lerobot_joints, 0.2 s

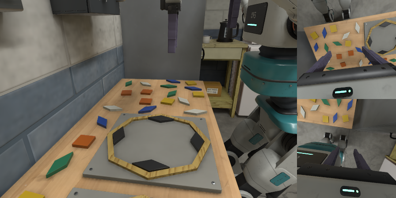R joints -21 128 82 134 -28 95 -98, 180 -180 280, 0 0 -100, 0 -100 0, 60. L joints 115 26 -90 94 -67 99 -111, 432 91 219, 0 0 -100, 0 100 0, 128. Torso joints 298. Base. Camera 394 795 310, 17 -90 -39, -98 -18 -2
{"right_j1.pos": -21.4, "right_j2.pos": 128.2, "right_j3.pos": 82.1, "right_j4.pos": 133.7, "right_j5.pos": -27.6, "right_j6.pos": 95.1, "right_j7.pos": -98.2, "right_grip.pos": 47, "left_j1.pos": 114.9, "left_j2.pos": 26.4, "left_j3.pos": -90.3, "left_j4.pos": 93.9, "left_j5.pos": -66.8, "left_j6.pos": 98.9, "left_j7.pos": -110.6, "left_grip.pos": 100, "t1.pos": 298.3, "forward.pos": 0.0, "left.pos": 0.0, "turn_left.pos": 0.0}

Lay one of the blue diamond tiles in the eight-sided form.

{"right_j1.pos": -21.5, "right_j2.pos": 128.1, "right_j3.pos": 82.0, "right_j4.pos": 133.8, "right_j5.pos": -27.8, "right_j6.pos": 95.2, "right_j7.pos": -98.3, "right_grip.pos": 47, "left_j1.pos": 114.9, "left_j2.pos": 26.3, "left_j3.pos": -90.3, "left_j4.pos": 93.7, "left_j5.pos": -66.8, "left_j6.pos": 99.0, "left_j7.pos": -110.7, "left_grip.pos": 100, "t1.pos": 298.4, "forward.pos": 0.2, "left.pos": -0.1, "turn_left.pos": -5.8}
